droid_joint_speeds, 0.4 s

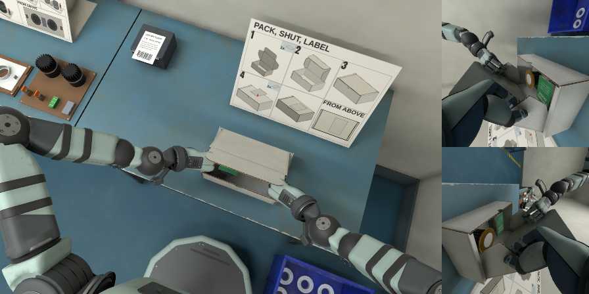R joints 129 34 6 128 -33 14 -137, 464 -121 944, 67 11 -73, -4 99 11, 0, tips 13 29 103, 17 40 104, 3 40 103, -10 46 102. L joints 118 41 30 127 -13 19 -136, 467 75 939, 66 -11 -74, 5 99 -11, 0, tips 13 -27 104, 17 -38 104, 3 -40 104, -10 -49 101. Torso joints 746. Base. Camera 250 -38 1777, 28 11 -95, 36 -93 -1

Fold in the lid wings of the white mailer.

[-0.69, 0.21, 0.01, -0.12, -0.59, -0.07, -1.31, 1.00, 0.000, 0.000, 0.000, -0.002, -0.004, -0.003, 0.000, 0.000, 0.000, 0.000, 0.000, 0.000, -0.57, 0.01, -0.23, -0.10, -0.87, -0.06, -1.33, 1.00, 0.000, 0.000, 0.000, 0.000, 0.000, 0.000, 0.000, 0.000, 0.000, 0.000, 0.000, 0.000, -0.003, 0.000, 0.000, 0.000]
